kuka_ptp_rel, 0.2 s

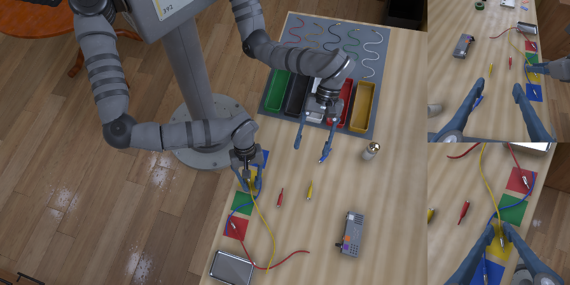R joints 68 28 -89 88 75 -96 -59, 628 -154 18, 37 -18 -91, -44 -90 0, 21. L joints 39 -15 7 84 58 -122 173, 676 46 133, 35 -52 -78, -83 -56 0, 69. Camera 867 -335 1057, -39 15 -91, 60 79 -12

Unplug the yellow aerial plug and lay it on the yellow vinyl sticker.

R: PTP_REL {A1 1.37, A2 0.66, A3 0.26, A4 2.61, A5 2.26, A6 -2.68, A7 1.98}
R: GRIP(21.5)
L: PTP_REL {A1 -0.02, A2 -0.01, A3 0.00, A4 0.05, A5 0.02, A6 -0.04, A7 0.02}
